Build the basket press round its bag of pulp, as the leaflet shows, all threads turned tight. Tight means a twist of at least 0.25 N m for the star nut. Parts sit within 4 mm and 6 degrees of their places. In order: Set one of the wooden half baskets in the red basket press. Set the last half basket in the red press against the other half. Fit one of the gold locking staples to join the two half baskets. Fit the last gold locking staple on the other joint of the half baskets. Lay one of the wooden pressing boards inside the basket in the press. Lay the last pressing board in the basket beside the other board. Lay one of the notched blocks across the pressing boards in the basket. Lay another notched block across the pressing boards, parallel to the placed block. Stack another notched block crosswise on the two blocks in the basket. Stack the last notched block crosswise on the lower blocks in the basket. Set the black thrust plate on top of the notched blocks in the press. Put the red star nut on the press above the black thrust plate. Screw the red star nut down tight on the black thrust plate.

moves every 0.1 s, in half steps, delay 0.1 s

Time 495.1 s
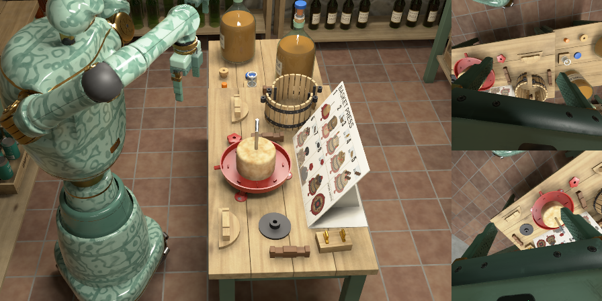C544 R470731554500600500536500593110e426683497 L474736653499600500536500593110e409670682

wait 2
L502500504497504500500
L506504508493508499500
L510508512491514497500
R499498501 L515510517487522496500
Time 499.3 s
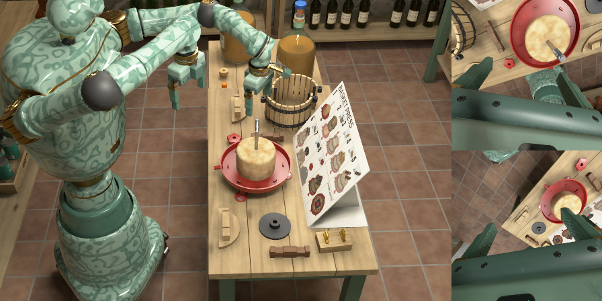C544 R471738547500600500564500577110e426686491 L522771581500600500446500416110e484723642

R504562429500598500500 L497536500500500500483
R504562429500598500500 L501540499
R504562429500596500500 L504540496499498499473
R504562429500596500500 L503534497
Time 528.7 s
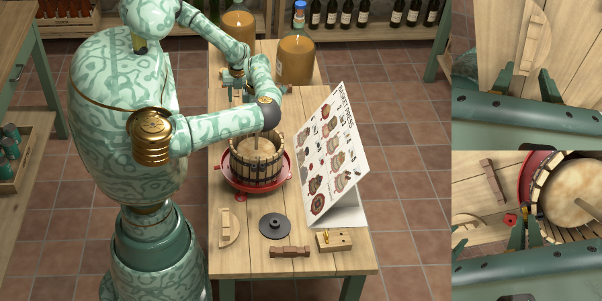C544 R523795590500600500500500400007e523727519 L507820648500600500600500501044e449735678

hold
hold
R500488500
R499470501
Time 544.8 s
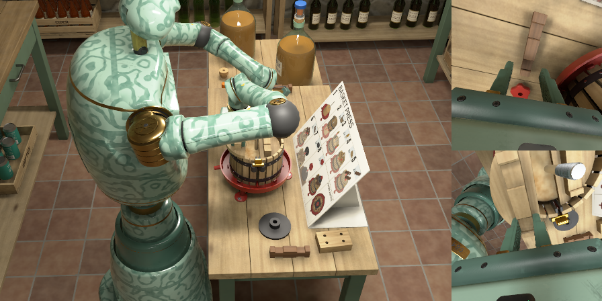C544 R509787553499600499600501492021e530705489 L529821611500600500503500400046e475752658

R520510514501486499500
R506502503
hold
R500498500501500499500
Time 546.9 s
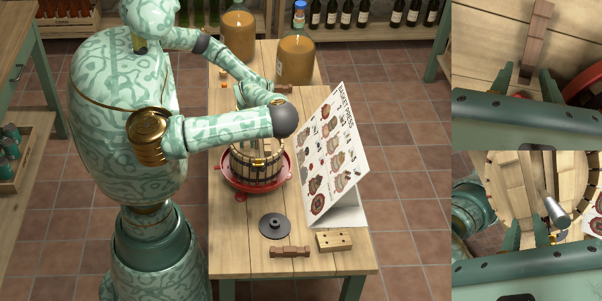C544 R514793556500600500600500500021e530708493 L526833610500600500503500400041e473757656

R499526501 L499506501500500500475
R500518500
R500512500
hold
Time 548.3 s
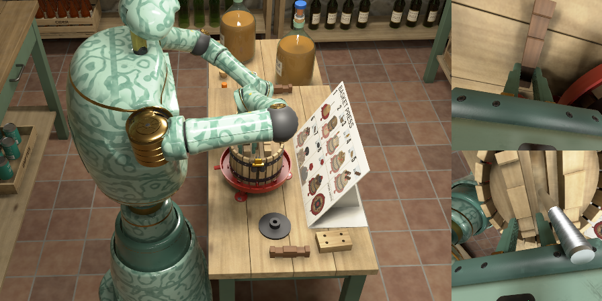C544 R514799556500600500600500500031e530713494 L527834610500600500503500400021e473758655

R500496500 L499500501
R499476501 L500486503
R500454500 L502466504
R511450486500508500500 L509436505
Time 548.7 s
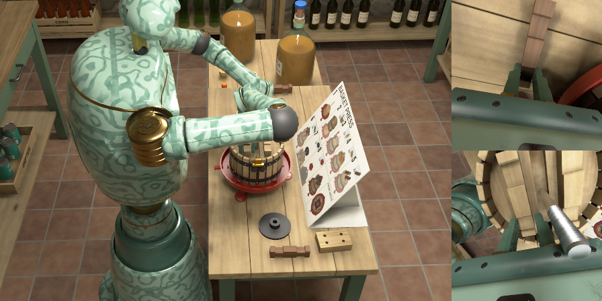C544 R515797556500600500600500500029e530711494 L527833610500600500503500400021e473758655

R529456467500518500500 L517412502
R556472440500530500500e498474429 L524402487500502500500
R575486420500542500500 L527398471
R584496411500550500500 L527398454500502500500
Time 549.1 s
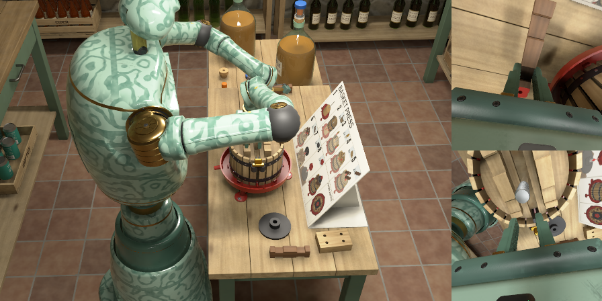C544 R521788549501600500599499487029e530705484 L530816610500600500503500400021e476750658

R586502408500550500500 L524402443
R585510410499550501500 L519412430
R585518410500552500507 L513420419
R585524410499550499500 L510436408
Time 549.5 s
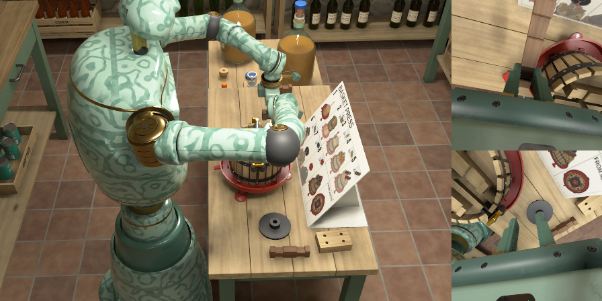C544 R540788530500600500587501452029e528706465 L535795598501600500502500400021e487740653

R584528411499550499506 L507454397499498501500
R582530415499548499500 L502472390500496500500
R577530421499544499500 L492486388499496499500
R562522437499536499500 L473494392
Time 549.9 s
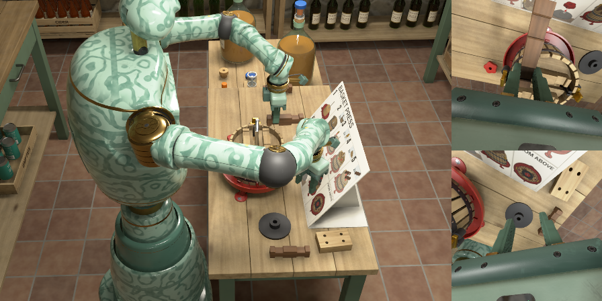C544 R558794511499600500563501422043e525711454 L537785576500600501503501400021e499732638

R543516455499526499500 L449498402
R521508478500512497500 L420502433500502500500
R505502494501504499503 L403508463500504500500
L415514494499504501500e493514513
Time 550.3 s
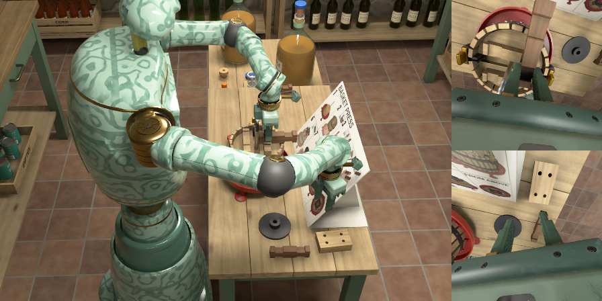C544 R568799500500600500546500411043e524715452 L527784556500600501504501400021e505731625

L441518510499504501500
R500498503 L472512512
L490504505
hold
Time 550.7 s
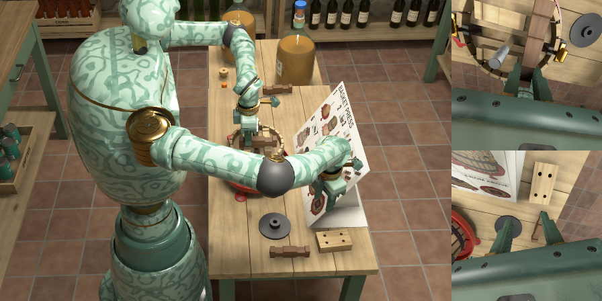C544 R568798500500600501546501411046e524715451 L513787556500600500501500400021e503733628

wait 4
R499500501
hold
hold
R500498500
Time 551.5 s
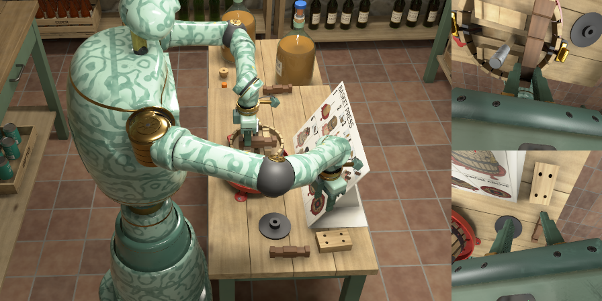C544 R568798500500600501546501411046e524715452 L513788556500600500501500400021e503733628

hold
L500500503
L499504507
L499508507500502500500
L497512503
L497512500
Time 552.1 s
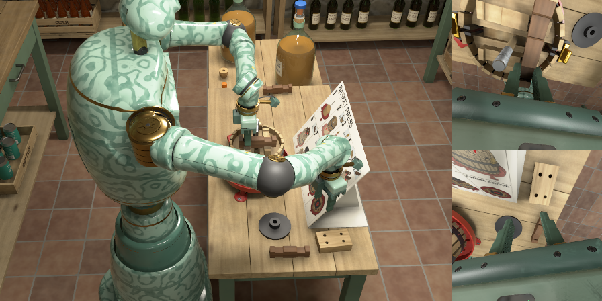C544 R568798501500600501546501411046e524715452 L513789557500600500501500400021e503734629

L499512499
L500512500
L500510500
L499506501
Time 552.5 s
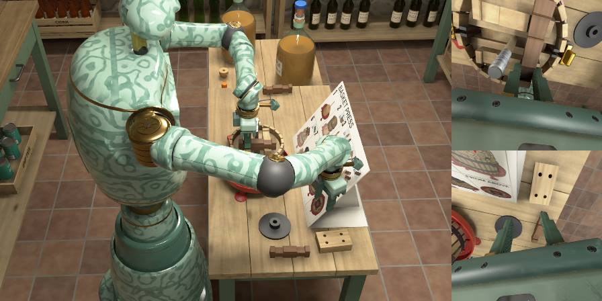C544 R568798500500600501546501411046e524715452 L513792557500600500500500400021e502736629

hold
hold
L499500499500500500510
L499500499500500500508
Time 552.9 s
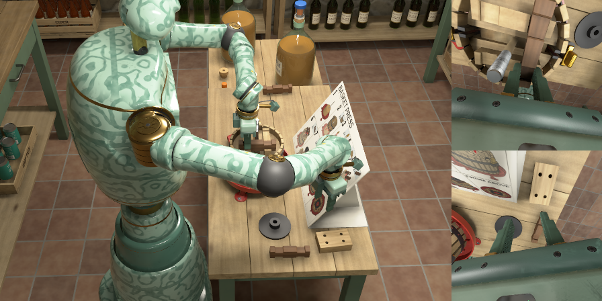C544 R568798500500600501546501411046e524715452 L513792557500600500500500400021e502737629

L500496500
L500478497
L499460501
L491460521500496500500
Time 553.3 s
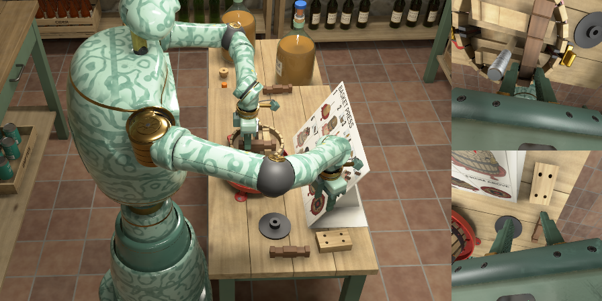C544 R568798501500600501546501411046e524715452 L513791557500600500500500400029e503735629

L483472547500494500500
L476492581500490500500
L472510608500486500500e444510601
L468524618500486500500
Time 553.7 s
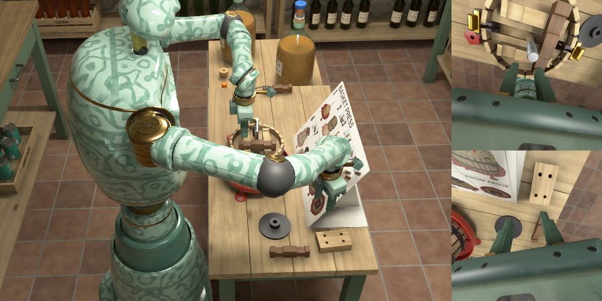C544 R568798500500600501546501411046e524715452 L510785567500600500505500400029e499730639

L468530618501486501500
L470534617501484501500
L469536614501486501500
L468540616501486501500
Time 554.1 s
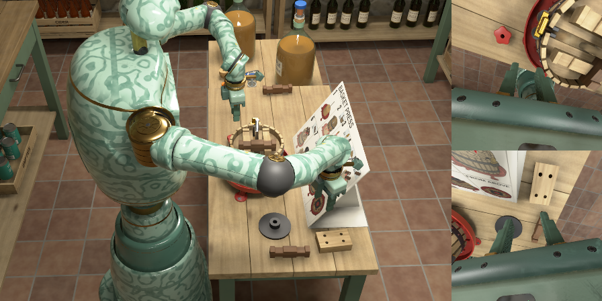C544 R568798501500600501546501411046e524715452 L503791592500600499516499401029e481734661

L469540614501486501505
L469540614500486500500
L469538614501486499503
L468538616503486500500
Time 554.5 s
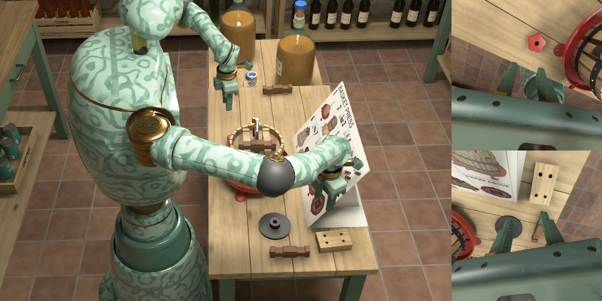C544 R568798501500600501546501411046e524715452 L497800617500600499527499404034e455734676

L469538614501486501504
L469536614500486500500
L471536615501486499503
L471536615501484499500
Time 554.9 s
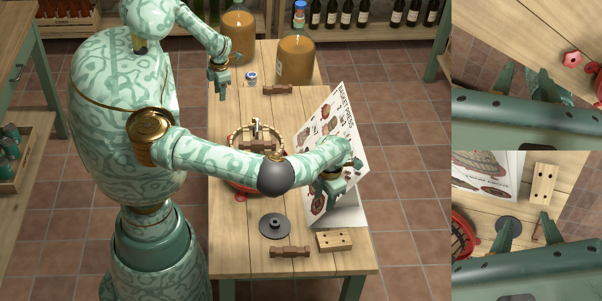C544 R568798501500600501546501411046e524715452 L490808642500600499537499407041e434728681

L469536614500484500500
L469536611500486500500
L471534604501488501500
L477526583503490500500
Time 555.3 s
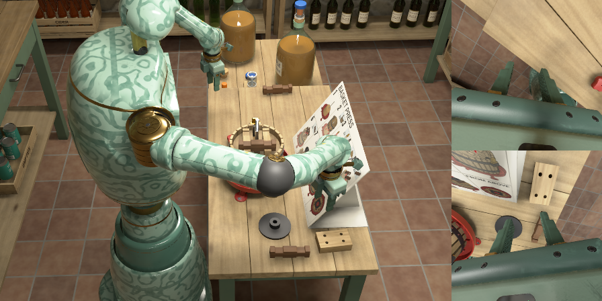C544 R568798501500600501546501411046e524715452 L484817667500600499547499412044e424723681

L485518557501492499500
L494508530
L497502509
hold
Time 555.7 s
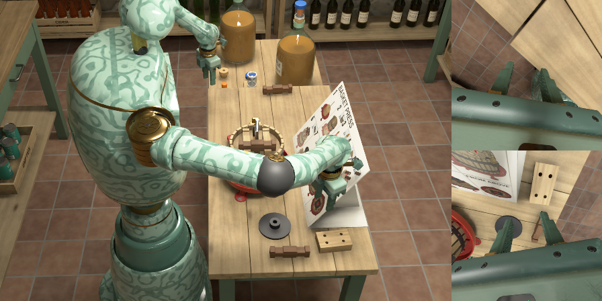C544 R568798501500600501546501411046e524715452 L480821681500600500552500415044e422722681

hold
hold
hold
L501500499
hold
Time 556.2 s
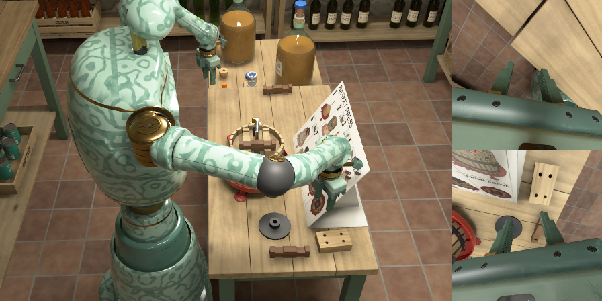C544 R568798501500600501546501411046e524715452 L480821681500600500552500415044e422722681

hold
hold
B500502496
B501509486
B502518472
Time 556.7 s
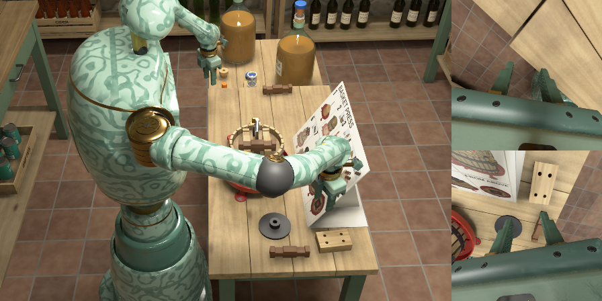C544 R568798500500600501545501411046e523715452 L481821681500600500551500414044e423722681

B503527457
B504534445
B505540436
B505542431
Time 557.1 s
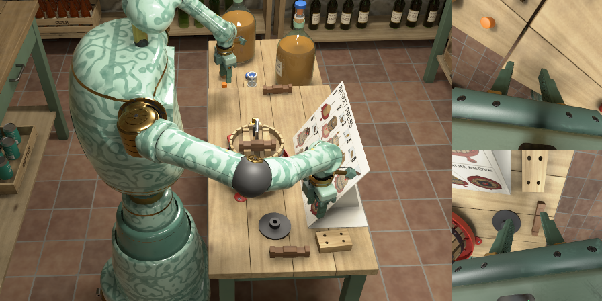C544 R560798493500600501532501405046e511715452 L500821685500600500539500408044e439722692

B506544428
B506543431
B505539437
B504534444
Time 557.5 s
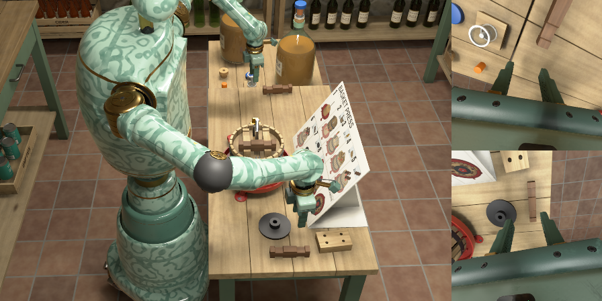C544 R547798486500600500512500401046e490715455 L528821685500600500519500402044e471722705

B503528455
B502520469
B501510484
hold
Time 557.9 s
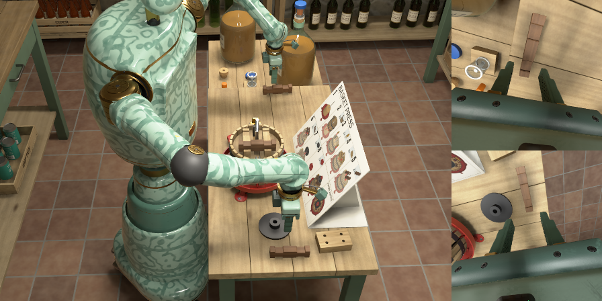C544 R539798483500600500500500400046e477715460 L545821683500600500507500400044e492722710

hold
hold
hold
hold
